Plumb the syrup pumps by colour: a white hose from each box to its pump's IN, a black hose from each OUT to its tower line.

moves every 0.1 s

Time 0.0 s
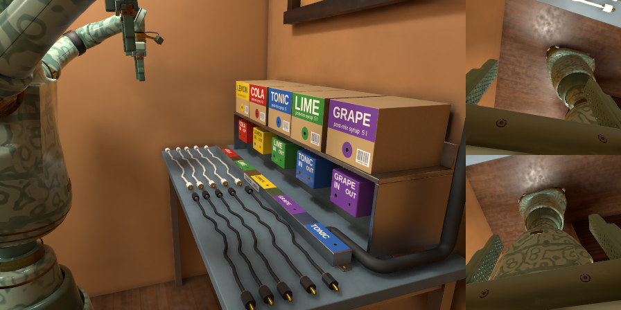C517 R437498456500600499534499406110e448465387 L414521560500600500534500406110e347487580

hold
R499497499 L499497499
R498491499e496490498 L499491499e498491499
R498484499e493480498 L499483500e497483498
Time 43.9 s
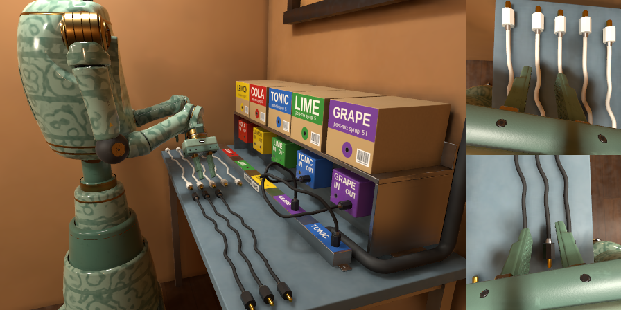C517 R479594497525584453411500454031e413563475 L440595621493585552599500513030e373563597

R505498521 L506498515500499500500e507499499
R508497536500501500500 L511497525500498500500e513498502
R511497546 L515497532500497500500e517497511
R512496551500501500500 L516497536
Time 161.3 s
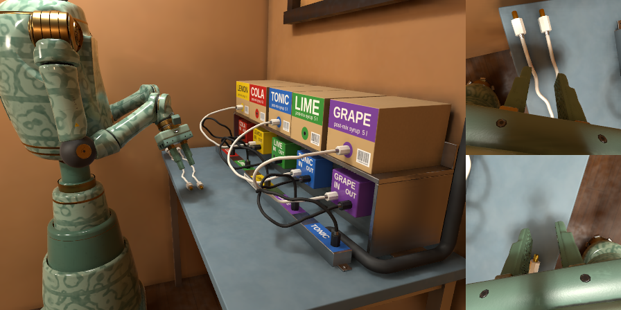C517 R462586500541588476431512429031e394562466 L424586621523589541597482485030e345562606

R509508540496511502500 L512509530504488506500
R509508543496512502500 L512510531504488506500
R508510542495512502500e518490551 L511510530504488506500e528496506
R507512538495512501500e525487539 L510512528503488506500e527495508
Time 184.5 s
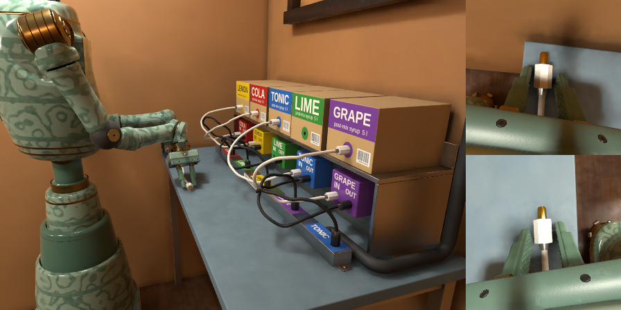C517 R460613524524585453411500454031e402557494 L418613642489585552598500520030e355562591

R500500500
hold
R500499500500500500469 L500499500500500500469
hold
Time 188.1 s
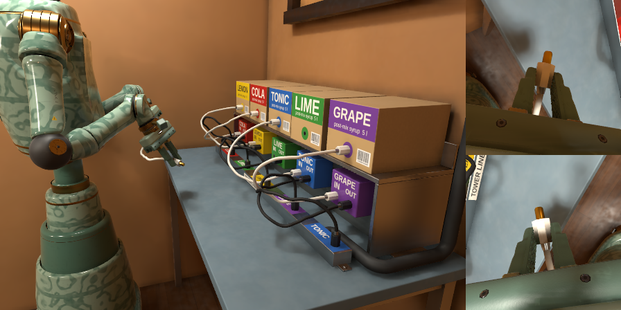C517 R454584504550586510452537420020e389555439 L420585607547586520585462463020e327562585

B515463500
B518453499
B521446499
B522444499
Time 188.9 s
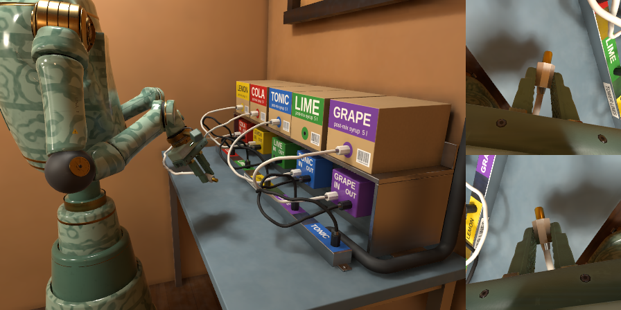C517 R483584468550586511452538421020e417555404 L450584572547586520585463463020e356563550

B508479500
hold
hold
hold
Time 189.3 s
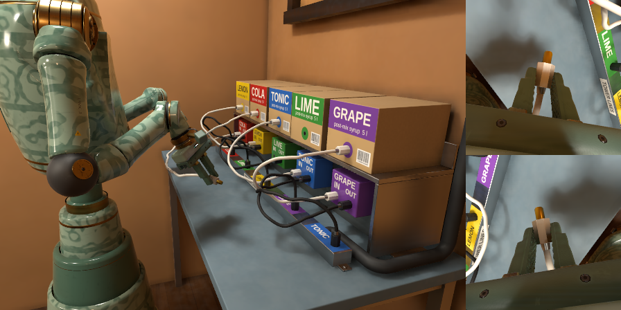C517 R485584466550586510452538421020e421555400 L452584569547586520585462463020e359563546

hold
hold
hold
hold
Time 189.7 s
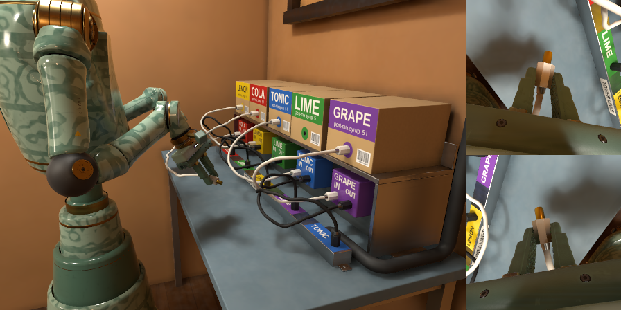C517 R485584466550586510452538421020e421555400 L452584569547586520585462463020e359562546

R503494501501498499500 L505495495499502499500
R509487501503495499500 L514490487499505497500
R516479502505491498500 L524483477498509495500
R522472504506488497500 L531478470497512494500
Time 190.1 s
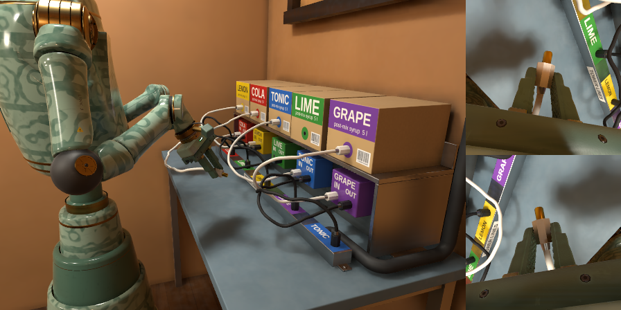C517 R488579466551584518459542419020e424553397 L458580564552584515580458458020e364563545

R525466505507486496500 L535474465496514493500e531502499
R525465504508485496500 L537473464495515492500
R525465504509485496500 L538471463495515492500
R525465505508485497500 L538472463496515492500
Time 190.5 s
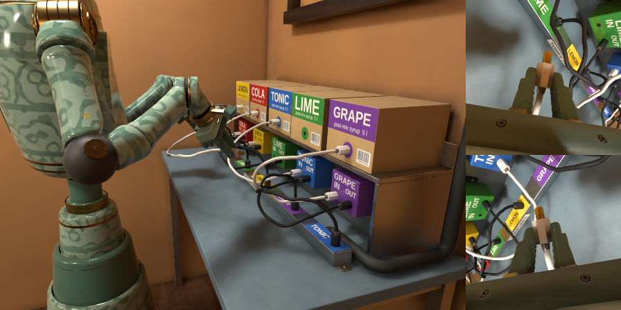C517 R500563468549578540482554418020e435545390 L475567546563578495562446444020e378564544

R526466505508485496500 L539473466496515492500
R528470506508486496500 L540476472496514493500
R533478509507488497500 L544482485496512494500
R537487512505490497500 L547490498497510494500e537490521
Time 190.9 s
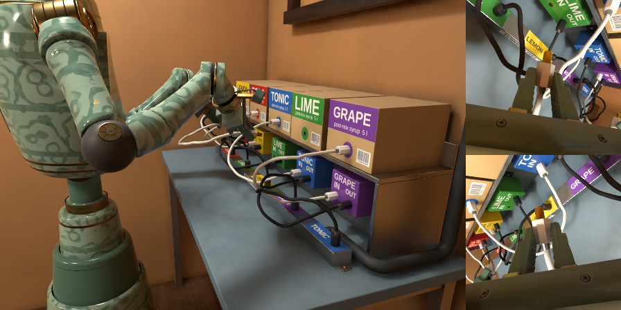C517 R514552472543570557501563422020e445539388 L494558536568571479545438436020e395561545

R541493514505492497500 L551495509497508495500
R542498516505493498500 L552498515497507495500
R541500515504493498500 L551502516498507495500
R537501514503493498500 L546507514498507496500
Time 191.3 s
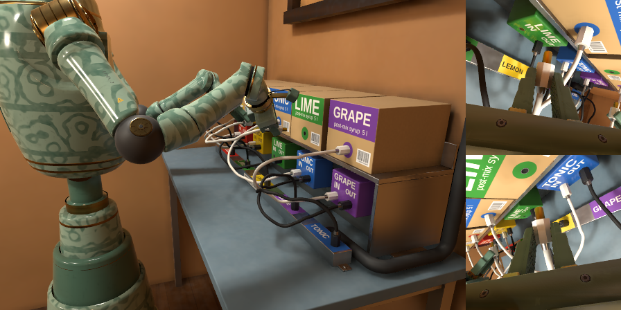C517 R532551478538565566512567427020e456538397 L516559541569565468533433433020e411554555

R528503514503494498500 L535519507498506496500
R518505512503495498500 L523532499498505496500
R509506511502496499500 L513544492499504497500
R504506510502496499500 L507550488499503498500
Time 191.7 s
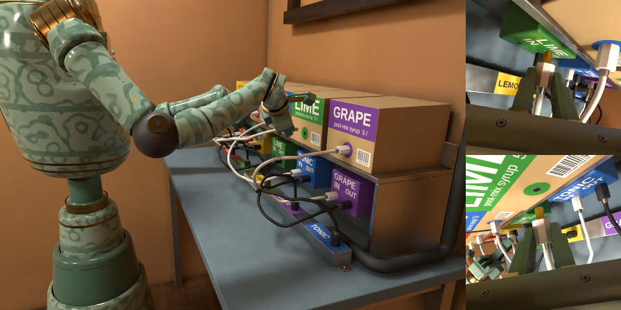C517 R539552484534561571519570431020e462538406 L526573539569562461524430433020e417550557

R503509511501497499500 L505549487499502498500
R504510513501498499500 L503544489500502499500
R504509511 L502532493500501499500
R503507509500499500500 L501520496
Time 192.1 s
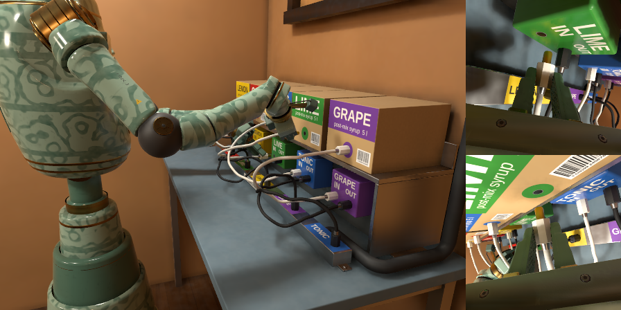C517 R541556488532560573521571433020e463539411 L528590535569560459521429433020e417550555

R501504505 L500509498
hold
hold
hold
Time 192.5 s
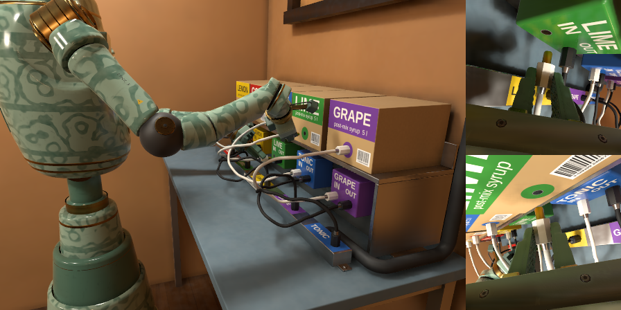C517 R541557489532560573522571433020e463539412 L528591534569560459522429433020e418550555

hold
hold
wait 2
R503499499 L502499505
R506498498 L504498509
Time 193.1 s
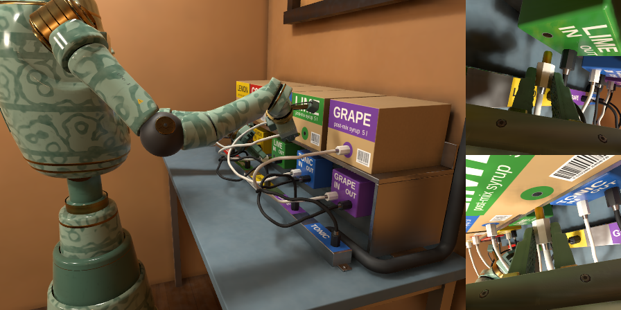C517 R542557489532560573522571433020e463539412 L528591535569560459522429433020e418550555

R508497498501500499500 L505497510
R508497498 L505498509
L504498506500500499500
hold
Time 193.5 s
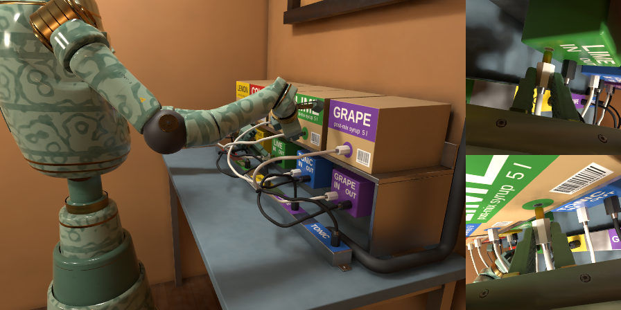C517 R545556488532559574522571433020e465538413 L530590539569560459521429433020e420548557

hold
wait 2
R500500500
R501500500500499500500 L500499500
R502499501 L502499500
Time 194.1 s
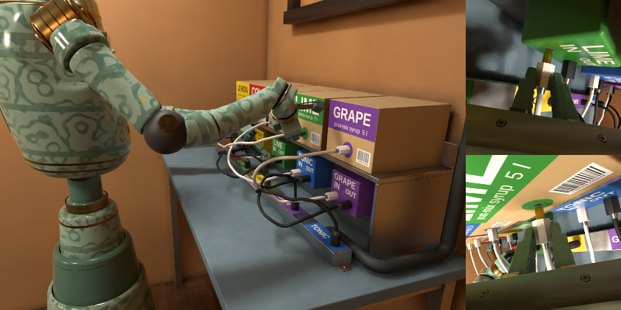C517 R545556488532559574522571433020e465538414 L530590539569560459521429433020e420548557

R505499502 L505499501
R507500503499500499500 L507499502500499500500
R508500503 L508499503
R510499503 L510499503
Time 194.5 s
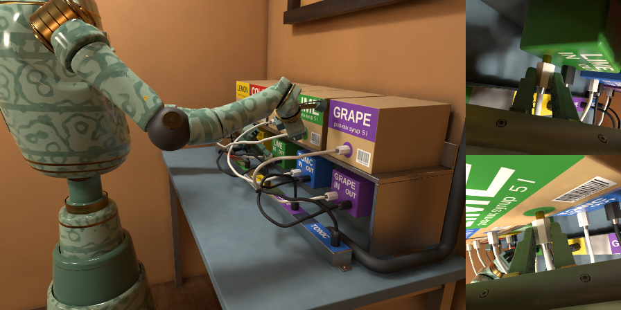C517 R547556489532560574523570433020e467537416 L532590539569560460522429433020e423545557

R514500505 L513499504501499499500
R517500506501501499500 L515499505
R517500506501502498500 L515499505500499498500
R519500507 L517499505
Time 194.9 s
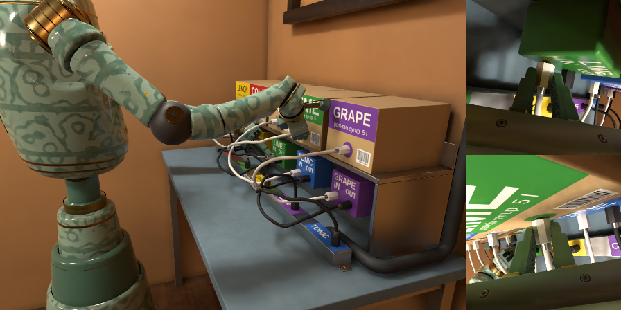C517 R549556490531560573524570433020e469535419 L534590540568561459522430432020e428541558

R518500506 L517499505
R516500505
R511500504 L510499503
R503500501501501499500 L504499501
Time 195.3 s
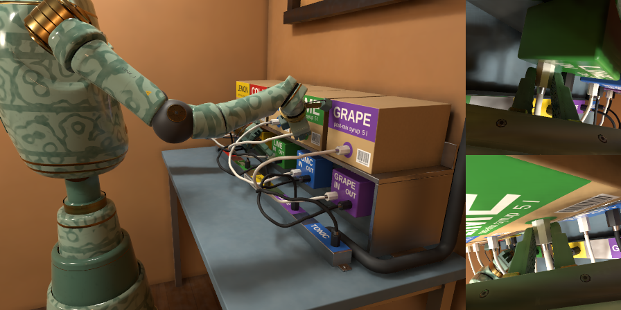C517 R550557490531561573523570432020e470534420 L535590540569560459522430432020e428541558

R499499500e494506497 L501499500500499499500
R499499500
L501499501
hold
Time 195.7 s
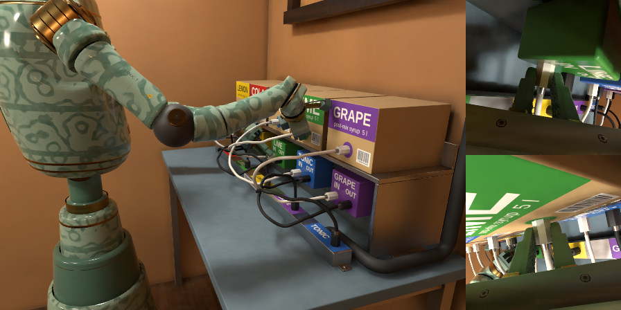C517 R550557490531560573523570432020e469536419 L535590540569560460522430432020e426543558

hold
R500499501501500499511 L501499501500500500511
hold
R499500500
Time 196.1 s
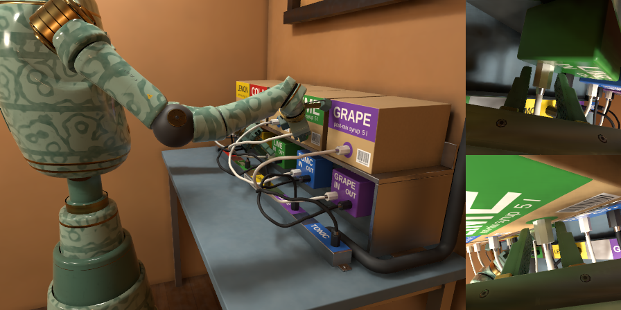C517 R550556490531560574524570433031e468536419 L535590540569560460522430432031e426543558

hold
R499497496 L497496502
R498492492 L494490506
R495489488499501501500 L490480509500498500500
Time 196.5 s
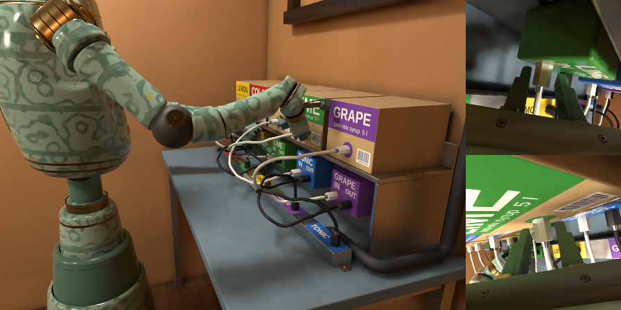C517 R550555489532560574524570433031e468536417 L534588541569560460522430432031e425544558

R491488485499502501500 L487468511500497501500
R489489485498504501500 L487458511501497502500
R488493488498505501500 L489452510501496502500
R486496490497505501500 L489453508502495503500
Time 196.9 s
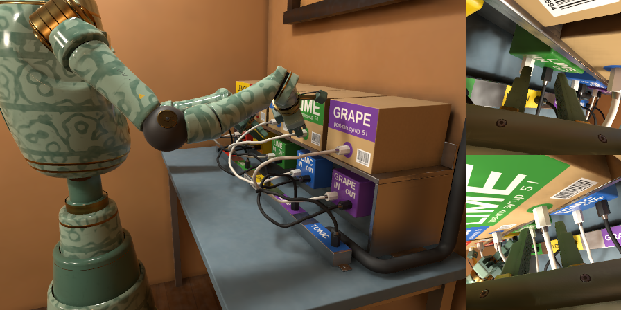C517 R546551483534562571520569430031e465536410 L529574546570562463526431433031e419548561

R483497490497506502500 L485457505502494503500
R477498488497507502500 L476467500502493503500e491508492
R469499487496508502500 L465481494502492504500
R463499485495509502500 L456491489502491505500
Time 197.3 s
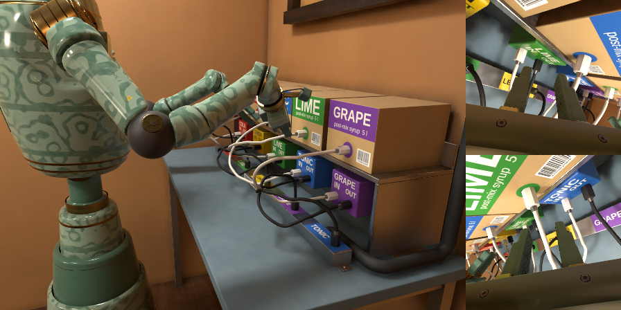C517 R536550477540566563509566425031e459537401 L519558547570566473537435434031e415551559

R459500485495509503500 L451497486502491506500
R458501485495509503500e480500476 L450500485502491506500
R459501485495510503500e480499479 L450502485503490505500
R461505485495510503500e481498481 L451505491503490505500
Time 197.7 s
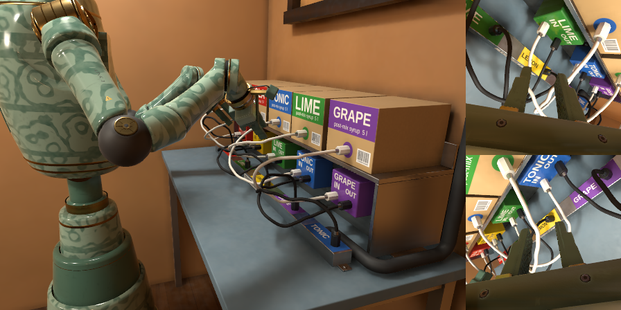C517 R518551471546572551495560420031e450537390 L497557541568572486551440438031e401559549

R465510486495510503500e482499485 L453509500502490506500e467510487
R470519488494510504500e483504491 L457516512502490507500e467509498
R476526490494510503500 L463521525503490506500
R479531491494510503500 L466526533503490506500
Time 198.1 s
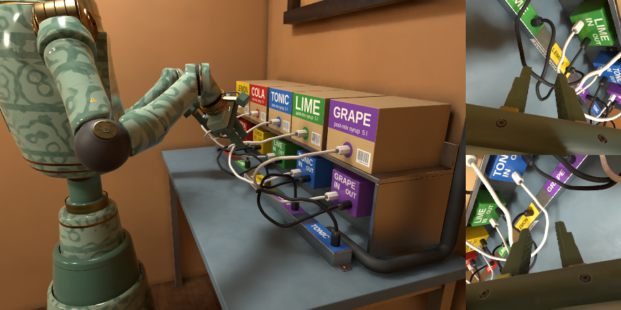C517 R506557466549577540482554418031e442538385 L481562544563577497563446444031e386563547

R480532490494510503500 L466526535503490506500
R481532489495511503500 L466526535503490506500
R480532490495511503500 L466526535503490506500e466500512
R480532490494510503500 L467525535502490506500e467498513
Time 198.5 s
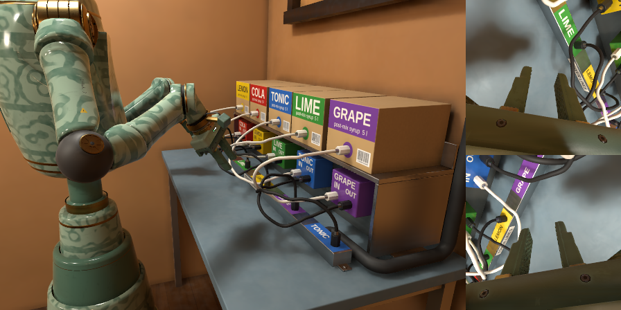C517 R496572461551583524465546418031e433543386 L464575561555583511576455454031e371564551

R481530491494510503500 L468524534502490505500e469497511
R484525492496509502500 L473520528503492504500e474496508
R488519494497506502500 L480514520502494504500e482497505
R493511496498503501500 L488508512501496502500
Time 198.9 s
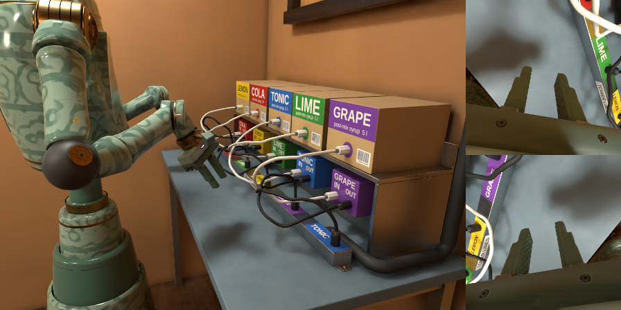C517 R490583457550586512453539421031e426547389 L453583573548586519584461462031e360562555

hold
R499501500 L499501501
hold
hold
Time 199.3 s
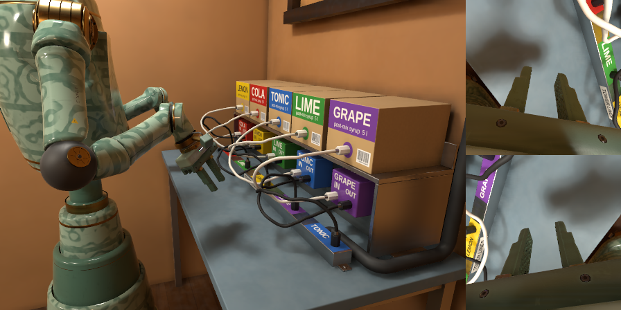C517 R489585457550586511453538421031e425548389 L452584575547586520585462463031e358562556

hold
hold
hold
hold
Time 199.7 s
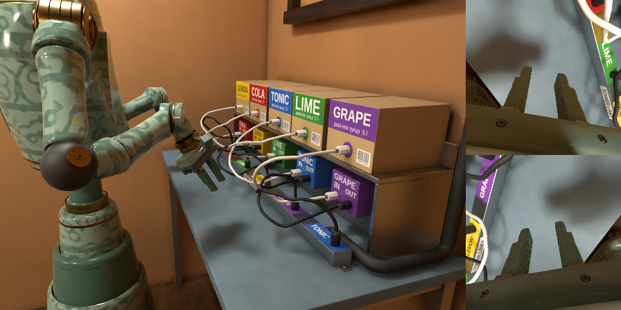C517 R489585457550586511453538421031e425548389 L452584575547586520585462463031e358562556

hold
hold
hold
hold
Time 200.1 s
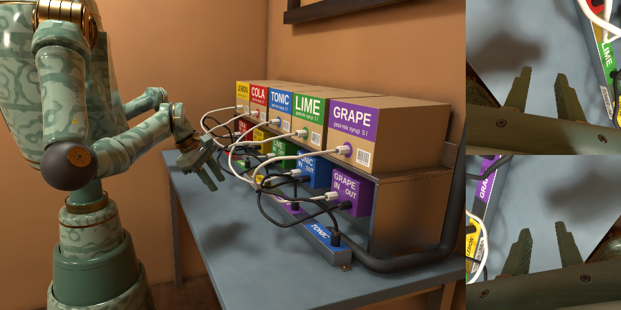C517 R489585457550586511453538421031e425548389 L452584575547586520585462463031e358562556

done
